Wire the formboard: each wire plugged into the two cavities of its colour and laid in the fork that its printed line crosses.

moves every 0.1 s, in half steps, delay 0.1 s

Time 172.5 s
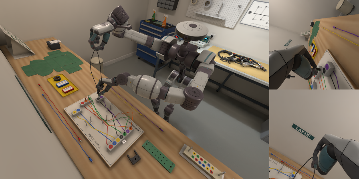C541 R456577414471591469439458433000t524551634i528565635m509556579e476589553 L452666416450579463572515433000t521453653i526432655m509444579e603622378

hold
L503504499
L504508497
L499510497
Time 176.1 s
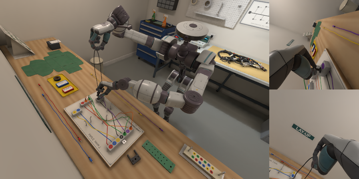C541 R456577414471591469439458433000t524551634i528565635m509556579e476589553 L452672416446577467572522434000t518452652i525431655m509444579e605630377

L501500494
L501500494
L503502495
L505506496500500500500
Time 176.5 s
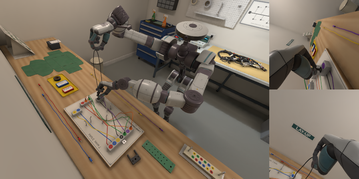C541 R456577414471591469439458433000t524551634i528565635m509556579e476589553 L452671415446578467572521434000t519452652i525431655m509444579e606628377

L504512497
L502516496500500500500
L502520496
L503524495
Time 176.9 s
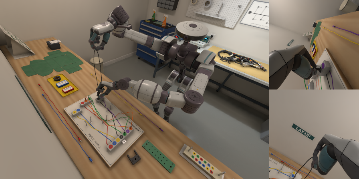C541 R456577414471591469439458433000t524551634i528565635m509556579e476589553 L453672415445577467571522434000t518452652i525431655m509444579e606629377

L501526494501500498500
L501526494
hold
hold
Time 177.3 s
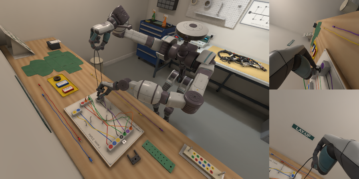C541 R456577414471591469439458433000t524551634i528565635m509556579e476589553 L453672416445577468571523434000t516451651i525431655m509444579e607630376

L498520495
L498518495
L498510495
L500502496
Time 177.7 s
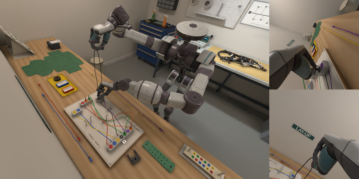C541 R456577414471591469439458433000t524551634i528565635m509556579e476589553 L453673416445577468571523434000t515451651i525431655m509444579e606630377

L501500494
L503502495
L504508497
L504514497
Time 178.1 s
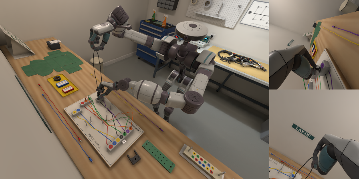C541 R456577414471591469439458433000t524551634i528565635m509556579e476589553 L453672415446578468571522434000t516451652i525431655m509444579e607630376

L502518496502500501500
L502522496
L503526495502500501500
L500530496
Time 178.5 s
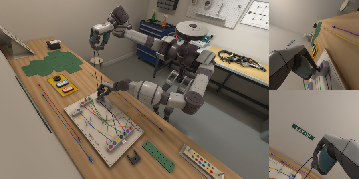C541 R456577414471591469439458433000t524551634i528565635m509556579e476589553 L453673416444577469571524434000t515450651i525431655m509444579e607631376

hold
hold
Lt505494499i502512496
L498510492t505493498i502512495
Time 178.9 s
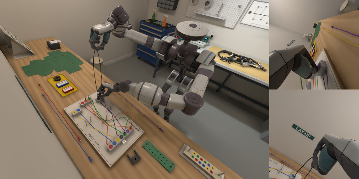C541 R456577414471591469439458433000t524551634i528565635m509556579e476589553 L454675416444577469571525434000t518446650i525435654m509444579e608633376

Lt505492498i502513495
Lt505491497i502514495
L497504494t504498500i500506498m500502506
L498498495t503504502i499498501m500500507
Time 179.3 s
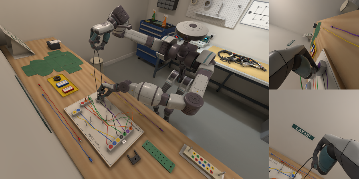C541 R456577414471591469439458433000t524551634i528565635m509556579e476589553 L454675416444577469571524434000t518447651i526435654m509444579e608633376

L498490495t503509502i498493500m500500507
L498482495t503510501i498491500m500500507
L499478497t502511501i498487500m500501506
L498480499t501509500i498486500m500501505
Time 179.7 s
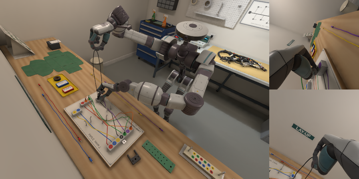C541 R456577414471591469439458433000t524551634i528565635m509556579e476589553 L454673415445577469571524434000t521456653i524428654m509445589e608631376

L503476504496498495500i498489500
L509462516488498489500t500502500i499497500e485444503
L515452526482500483500i500502501e477426508
L519450528481500481500
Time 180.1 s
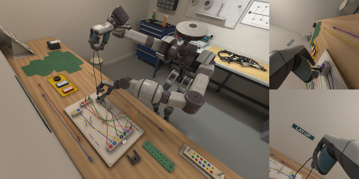C541 R456577414471591469439458433000t524551634i528565635m509556579e476589553 L455667417449578464572517433011t521463653i523417655m509446592e605622376

L515464519486500484500i500503500
L507482508
hold
hold
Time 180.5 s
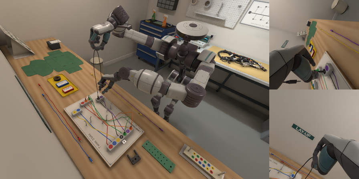C541 R456577414471591469439458433000t524551634i528565635m509556579e476589553 L458661420455579458573505432010t521463653i523421655m509446592e603615378

hold
hold
Lt501501501i500498501
Lt500510502i499487502
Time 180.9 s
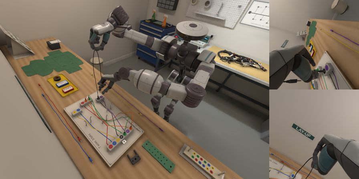C541 R456577414471591469439458433000t524551634i528565635m509556579e476589553 L458661420455579458573505432010t521463653i523421655m509446592e603615378

Lt500528503i498470502
Lt500540500i498459498
Lt501539497i500467497
Lt500525496i500479496
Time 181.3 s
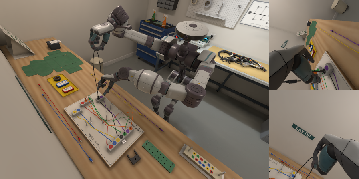C541 R456577414471591469439458433000t524551634i528565635m509556579e476589553 L458661420455579458573505432060t521495656i521385656m509446592e603615378

Lt500512497
hold
hold
L500502500t500496501i500503501
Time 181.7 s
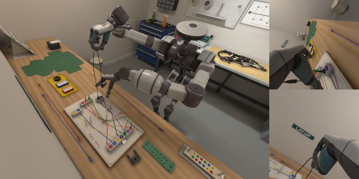C541 R456577414471591469439458433000t524551634i528565635m509556579e476589553 L458661420455579458573505432084t521513652i521373653m509446592e603615378

L498502499t500492501i500506501
L498502499t500490501i500509501
L498502499t500490500i500510500
L498504499t500490500i500510500
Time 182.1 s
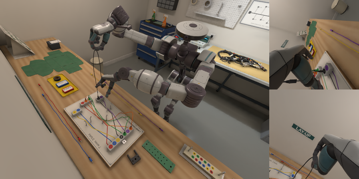C541 R456577414471591469439458433000t524551634i528565635m509556579e476589553 L458661420455579458573505432070t521504653i521381655m509446592e603616378

Lt500489500i500510500
L498502499t500489500i500510499
L499502497t500490497i500511493
L499502497t501490490i501510488
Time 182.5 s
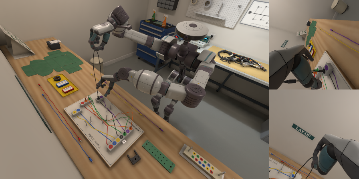C541 R456577414471591469439458433000t524551634i528565635m509556579e476589553 L457662420455579458573505432050t521491653i522395654m509446592e603616378

L498502499t502489484i502509484
L498502499t502491484i503509487
L498504499t501493489i502509493
Lt501493495i502510498
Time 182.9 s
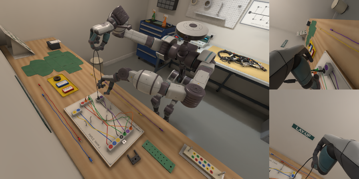C541 R456577414471591469439458433000t524551634i528565635m509556579e476589553 L457662419455579458573505432030t524477636i524409636m509446592e603616378

L498502499t500491498i501506499
L498502499t500491500i501505500
L498502499t500494500i500505500
L498502499t500499500i500504500
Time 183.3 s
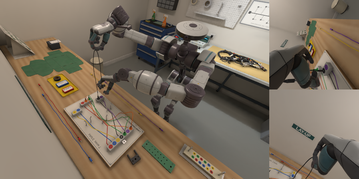C541 R456577414471591469439458433000t524551634i528565635m509556579e476589553 L457663419455579458573505432016t524467634i526417635m509446592e602617378

L496502498t500500499
Lt500499500
L498502499t500497500
L498502499t501497499i501504498m500500499
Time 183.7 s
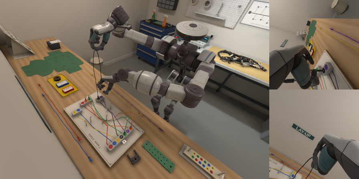C541 R456577414471591469439458433000t524551634i528565635m509556579e476589553 L456663419455579458573505432013t524466633i526420635m509446592e602617379

L498504499t500499500i500501500m500500501
L497506496t500499499i500502499m500500501
L494508494t500500501i500498501m500500501
L490512493
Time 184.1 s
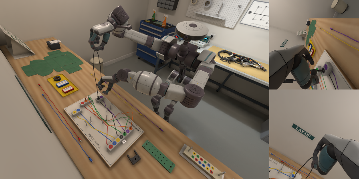C541 R456577414471591469439458433000t524551634i528565635m509556579e476589553 L456664418455579458573505432009t524464633i526422634m509446593e602618379

L489514492
L489516492
L487516491
L487518491
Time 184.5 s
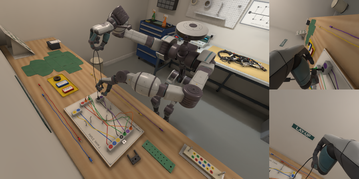C541 R456577414471591469439458433000t524551634i528565635m509556579e476589553 L453667416455579458573505432010t524464634i526421635m509446593e600620380

L487518491
L487516491
L489514492
L492510494e496500503
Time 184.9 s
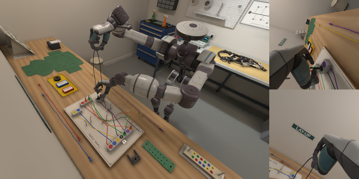C541 R456577414471591469439458433000t524551634i528565635m509556579e476589553 L450671415455579458573505432010t524464634i526421635m509446593e599622381

L496508495e497498501
Re501496503 L496502498
hold
hold
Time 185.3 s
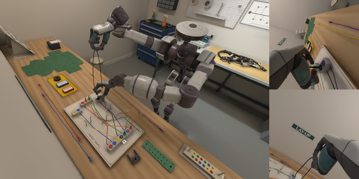C541 R456577414471591469439458433000t524551634i528565635m509556579e476588553 L449672414455579458573505432010t524464634i526421635m509446593e598621381

Lt500498500i500502500
Lt500494499i500505500
hold
Lt500496500i501505500
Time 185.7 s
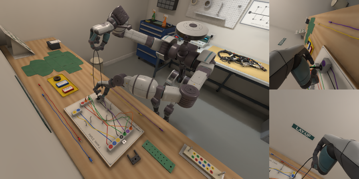C541 R456577414471591469439458433000t524551634i528565635m509556579e476589553 L449672414455579458573505432005t524460633i526424635m509446593e598621381

Li501505500
Lt500498500i501505500
Lt500497500i500505500
Lt500496500i500505500
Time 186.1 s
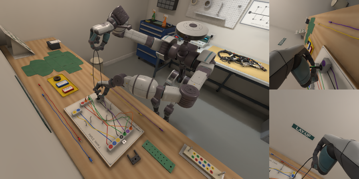C541 R456577414471591469439458433000t524551634i528565635m509556579e476589553 L450672414455579458573505432000t524457633i528430635m509446593e598621381

Lt500496500i500505500
Lt500496500i501505500
Lt500496500i500499500
Lt500497498i501504498
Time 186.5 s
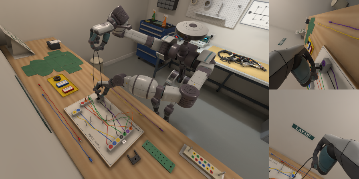C541 R456577414471591469439458433000t524551634i528565635m509556579e476589553 L449672414455579458573505432000t524454634i528433636m509446593e598621382

Lt501488493i502513492m500500497
Lt503481488i504521486m500501496
L500502500t503478487i502522485
Lt504480488m500500496
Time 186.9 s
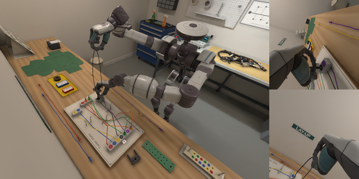C541 R456577414471591469439458433000t524551634i528565635m509556579e476589553 L450672414455579458573505432000t523450632i531438633m509446590e598621381

Lt505483491i502515490m500500496
L498502499t505486493i502513492m500500496
L499508497t505488494i502511493m500500496
L499514497t505490496i502509495
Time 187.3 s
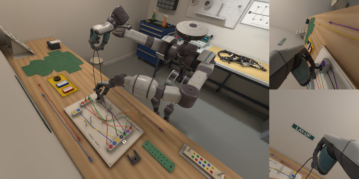C541 R456577414471591469439458433000t524551634i528565635m509556579e476588553 L450672414455579458573505432000t521450632i529438634m509446585e598621381

L499518497t504493498i501507497m500499499
L497518496t504494498i501506497m500499501
L497520494t504493497
L497522494i501507496m500500502
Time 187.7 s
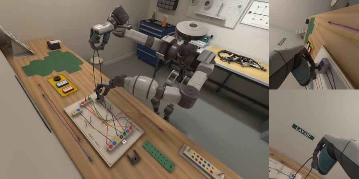C541 R456577414471591469439458433000t524551634i528565635m509556579e476589553 L450674414455579458573506432000t521451632i528438634m509445584e598623381

L497524494t504491496
L498528492
L496528491t504492497i501506497
L494522490t504491497i501507497
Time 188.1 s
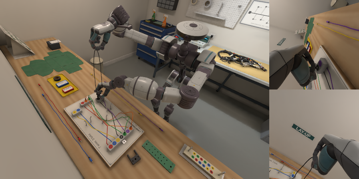C541 R456577414471591469439458433000t524551634i528565635m509556579e476589553 L451677414455579458573506432000t521451632i528438634m509446585e599625381

hold
Lt504490496i501508496
Lt504489496
Li502508495m500500499
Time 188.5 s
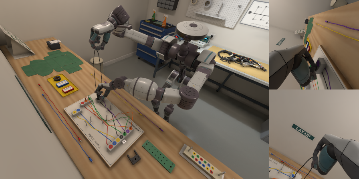C541 R456577414471591469439458433000t524551634i528565635m509556579e476589553 L451678415455579458573506432000t521452632i528438634m509446585e599625381

Lt505488495i502509495
hold
L492502489t504490496i501507496
L493492492t504498498i500497499m500500503
L493482492t503508500i498486501
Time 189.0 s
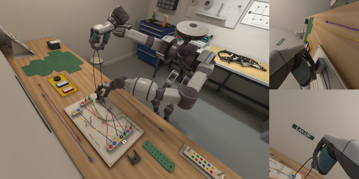C541 R456577414471591469439458433000t524551634i528565635m509556579e476589553 L451678414455579458573505432000t522452632i528438634m509446585e599625381

L495474493t503512501i498483501
L498476495i497482503m500500503
L500482496t500506501i498486503
L501484503504500497500i500497501m500500505
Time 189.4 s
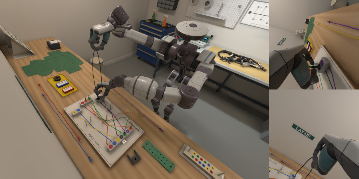C541 R456577414471591469439458433000t524551634i528565635m509556579e476588553 L450673413455579458573505432011t524463633i526418635m509446589e599623381

L505476507507500495500i500502500
L510466512513500489500e497470501
L515456515517500482500
L514454516518502483500
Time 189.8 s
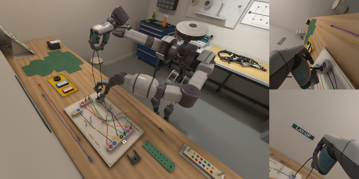C541 R456577414471591469439458433000t524551634i528565635m509556579e476589553 L452667416461585465574505432010t524464633i526420635m509446593e598618381

L513466514514502487500
L508482506509500491500
hold
hold
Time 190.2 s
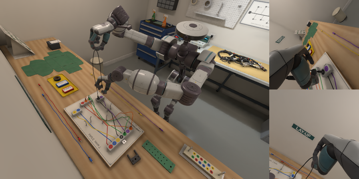C541 R456577414471591469439458433000t524551634i528565635m509556579e476589553 L454662418467590471573505432010t524464633i526420635m509446593e597616382

hold
L500500500
hold
L496504498
L494512494
L491520491
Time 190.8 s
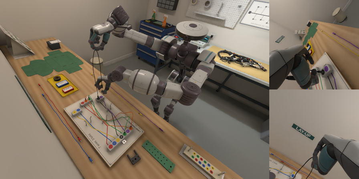C541 R456577414471591469439458433000t524551634i528565635m509556579e476589553 L454663418467590471573505432010t524464633i526420635m509446593e597617382

L488524489
L488524489
L489522492
L490520493
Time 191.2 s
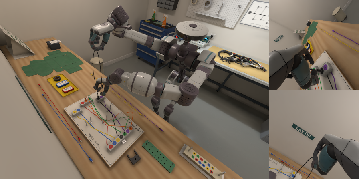C541 R456577414471591469439458433000t524551634i528565635m509556579e476589553 L452668416467590471574505432010t524464633i526420635m509446593e595620383

L490516493e495504504
L492514494
L494512494
L495512497
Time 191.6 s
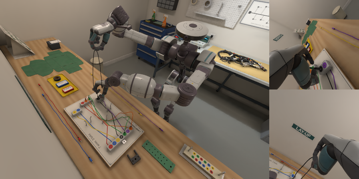C541 R456577414471591469439458433000t524551634i528565635m509556579e476589553 L450671414467590471573505432010t524464633i526420635m509446593e594621384

L496508495
hold
hold
Lt500499500i500502500
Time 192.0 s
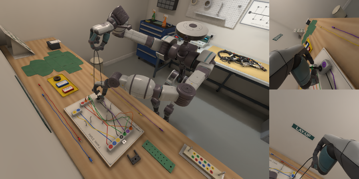C541 R456577414471591469439458433000t524551634i528565635m509556579e476589553 L449672414467590471573505432010t524464633i526420635m509446593e594622385

Lt500496500i501505500
hold
Li501505500
Lt500498500i500505500
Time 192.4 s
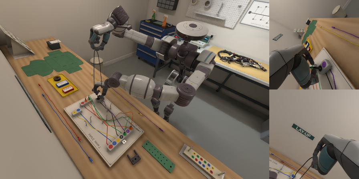C541 R456577414471591469439458433000t524551634i528565635m509556579e476589553 L449672414467590471574505432005t524460633i527424635m509446593e594622385

Lt500498500i500505500
Lt500497500i500505500
Lt500496500i501505500
Lt500496500i501505500
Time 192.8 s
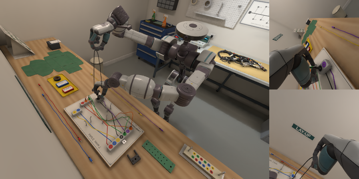C541 R456577414471591469439458433000t524551634i528565635m509556579e476589553 L449672414467590471574505432000t524458633i527430635m509446593e594622385

Lt500496500i501505500
Lt500496500i499500500
Lt500500499i500501500
Lt501492496i501509495m500500498
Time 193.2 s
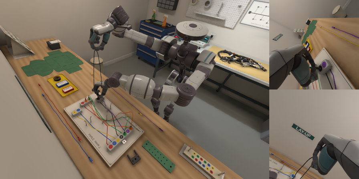C541 R456577414471591469439458433000t524551634i528565635m509556579e476589553 L449672414467590471574505432000t524454634i527433636m509446593e594622385

Lt503484491i504517490m500501496
Lt504478487i505522485
Lm500500496
Lm500500496
